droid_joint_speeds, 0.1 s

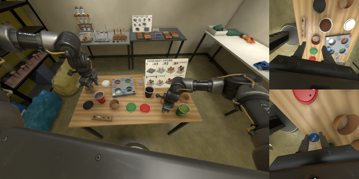R joints 78 23 -112 98 -65 -14 -94, 467 -173 104, 0 1 -100, 98 -22 0, 34. L joints 112 48 -119 121 -72 6 69, 450 330 311, 0 0 -100, 100 -3 0, 55. Torso joints 889. Base. Camera 124 11 777, 60 9 -80, 15 -99 0

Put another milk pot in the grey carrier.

[0.09, 0.17, 0.18, 0.13, -0.21, 0.11, 1.21, 0.75, -0.01, -0.01, 0.00, 0.00, 0.00, -0.01, 0.01, 0.50, 0.002, 0.000, 0.000, 0.00]
